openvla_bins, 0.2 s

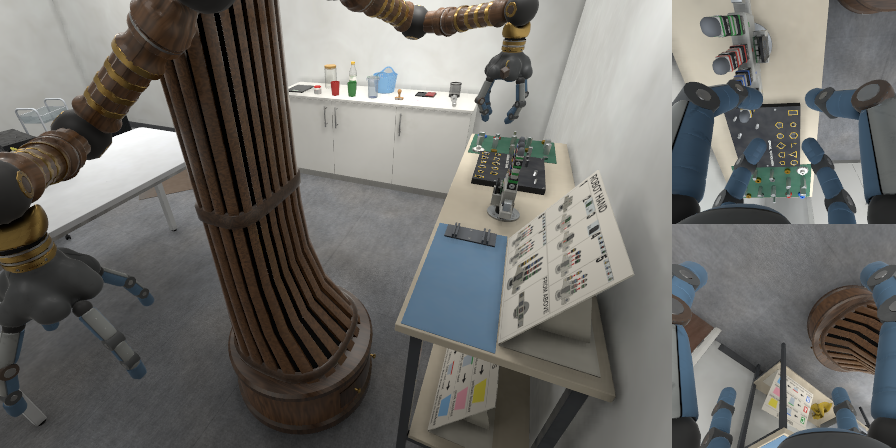R -401 196 568, 3 83 56, 43 -52 74, 195, tips 0 -110 179, 109 0 179, 0 109 179, -109 0 179. L 511 -346 1094, 5 82 57, -95 21 -21, 70, tips 0 45 179, 44 0 179, 0 -45 178, -45 0 179. Base. Camera 1448, -3 -83 -56

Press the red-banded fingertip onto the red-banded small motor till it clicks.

128 128 128 128 128 128 255 128 128 128 128 128 128 128 128 128 128 128 128 108 109 155 127 128 128 92 128 128 128 128 128 128 128 128 128 128 128 128 128 128 128
